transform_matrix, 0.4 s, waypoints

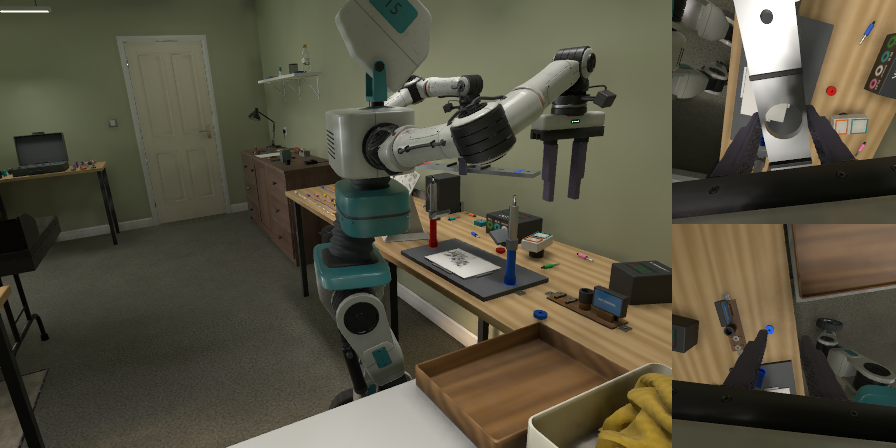R 370 -400 339, 0 0 -100, -100 2 0, 45. L 385 90 311, 0 0 -100, 80 61 0, 58. Base. Camera -205 -1214 576, 11 95 -29, 99 -13 -7
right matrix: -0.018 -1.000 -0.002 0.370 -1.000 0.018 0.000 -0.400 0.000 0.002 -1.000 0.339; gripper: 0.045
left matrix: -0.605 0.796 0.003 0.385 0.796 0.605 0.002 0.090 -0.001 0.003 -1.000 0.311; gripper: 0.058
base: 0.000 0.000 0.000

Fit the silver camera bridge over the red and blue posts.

right matrix: -0.027 -1.000 -0.002 0.370 -1.000 0.027 0.000 -0.399 0.000 0.002 -1.000 0.339
left matrix: -0.361 0.933 0.003 0.373 0.933 0.361 -0.006 0.062 -0.007 0.001 -1.000 0.294; gripper: 0.048
